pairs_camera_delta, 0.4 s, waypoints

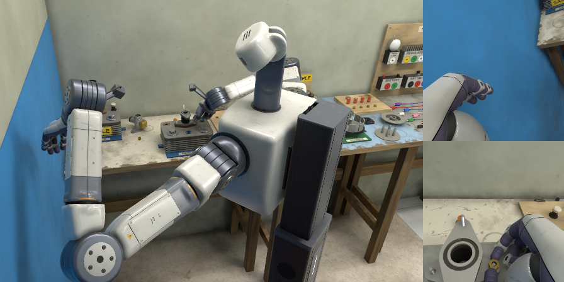R -75 -86 1649, -52 69 50, 16 -50 85, 4, tips 17 31 107, 19 56 108, 6 44 74, -10 40 66, -21 40 60. L -339 35 964, -3 85 52, 79 34 -51, 96, tips 15 12 123, 21 -106 124, 4 -106 125, -13 -107 122, -28 -104 102. Base. Camera 879, 3 -86 -52

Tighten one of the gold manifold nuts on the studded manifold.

R: position x=-1 y=+0 z=+0 rotation rx=-0.3 ry=+7.5 rz=+4.6 grip=-4 thumb thumb_x=+3 thumb_y=+21 thumb_z=-11 index index_x=+4 index_y=-17 index_z=-13 middle middle_x=+0 middle_y=+0 middle_z=-3 ring ring_x=+0 ring_y=+0 ring_z=-3 little little_x=+0 little_y=+0 little_z=-3 | L: position x=+0 y=+0 z=+0 | base forward=+0 left=+0 turn_left=+0.0
